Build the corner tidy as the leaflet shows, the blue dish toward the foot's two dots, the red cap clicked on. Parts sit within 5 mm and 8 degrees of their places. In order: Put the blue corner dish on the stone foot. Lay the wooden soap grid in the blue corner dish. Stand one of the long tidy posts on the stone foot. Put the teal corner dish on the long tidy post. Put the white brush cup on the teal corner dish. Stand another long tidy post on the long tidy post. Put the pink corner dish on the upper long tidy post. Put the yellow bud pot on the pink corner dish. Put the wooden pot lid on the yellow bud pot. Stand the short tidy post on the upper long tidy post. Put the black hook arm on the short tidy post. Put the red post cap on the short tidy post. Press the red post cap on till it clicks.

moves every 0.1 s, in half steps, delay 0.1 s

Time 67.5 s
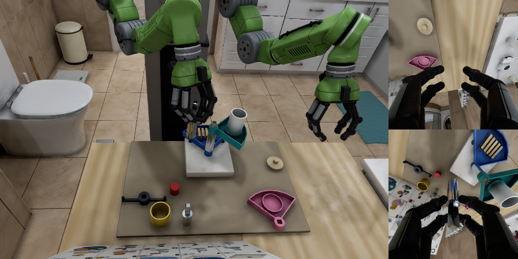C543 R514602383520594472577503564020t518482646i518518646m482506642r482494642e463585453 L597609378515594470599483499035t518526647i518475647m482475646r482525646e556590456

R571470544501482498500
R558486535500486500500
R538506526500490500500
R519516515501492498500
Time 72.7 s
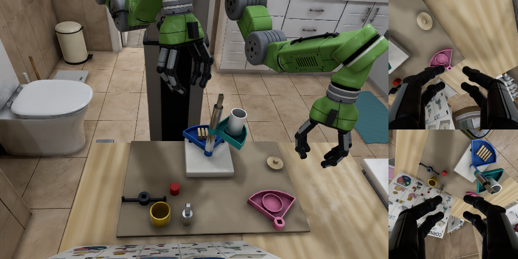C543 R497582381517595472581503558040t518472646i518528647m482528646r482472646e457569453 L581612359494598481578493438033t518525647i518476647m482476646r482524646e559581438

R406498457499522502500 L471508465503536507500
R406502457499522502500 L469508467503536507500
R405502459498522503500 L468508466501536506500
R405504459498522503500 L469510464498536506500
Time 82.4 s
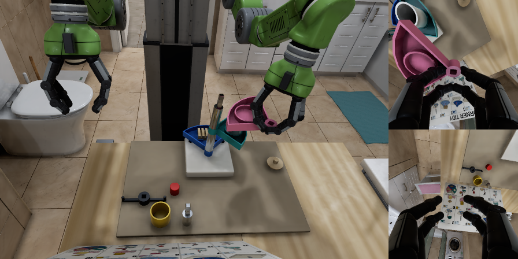C543 R450580358502594466597506522040t518472646i518528647m482528646r482472646e445565443 L546591365485597480587504450021t518518646i518481646m482494641r482505641e546567446

L462474552501464503500t500480491i502532484
L464476553501464503500i502532484
L462480552501464503500i502531484
Re499502497 L461484553501464503500i502531484e485484557
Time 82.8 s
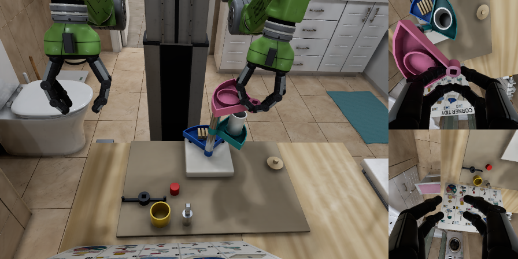C543 R450580358502594466597506522040t518472646i518528647m482528646r482472646e445565443 L538585377490596475598505479021t518518646i518481646m482494641r482505641e542567458

L461488553499464504500i502532484e488494553
L461496553499466504500i502532483
L464508548499468504500i502532483
L473514540499474504500i502532483
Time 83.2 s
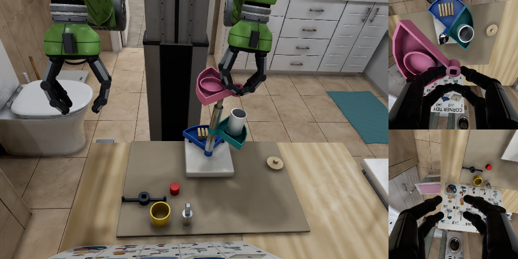C543 R450580358502594465597506522040t518472646i518528647m482528646r482472646e445566443 L530584388495596471600507504021t518518646i518482646m482494641r482505641e539567470

L483520525499480504500i502531483
L492518512501488503500t500482492i502529485m500513493r500487493
L498514506501492503500t500488496i503520491m500504498r500496498
L499508504t500492497i503515494m500499500r500501500
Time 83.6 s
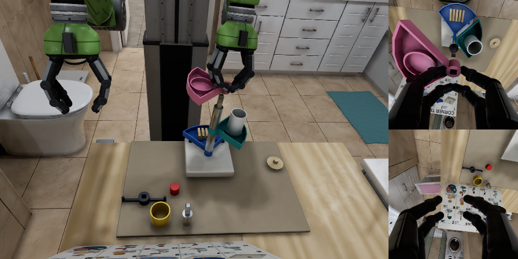C543 R450580358502594466597506522040t518472646i518528647m482528646r482472646e445566443 L527588391496595470598509515021t518519646i518482646m482494641r482505641e539570474

Li503515494
Li503515494
Li503514494m500501500
Li503514494
Li503514494
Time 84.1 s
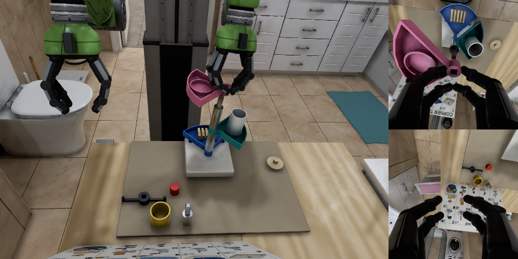C543 R450580358502594465597506522040t518472646i518528647m482528646r482472646e445566443 L527588391496595470598509516022t518520646i518482646m482493642r482507642e539570474

Li503514495
L502500501i503514495
Li503514495
Li503515495
Li503515494
Li503515494
Li503515494
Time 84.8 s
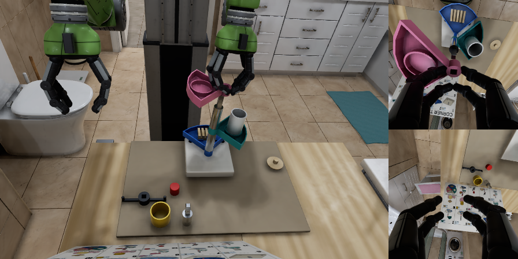C543 R450580358502594465597506522040t518472646i518528647m482528646r482472646e445566443 L527588391496595470598509516022t518520646i518482646m482493642r482507642e539570474

L496502509499498497500i503515494
L494504515i504515494
L496508517501498498500i504515494
L496508512i504515494
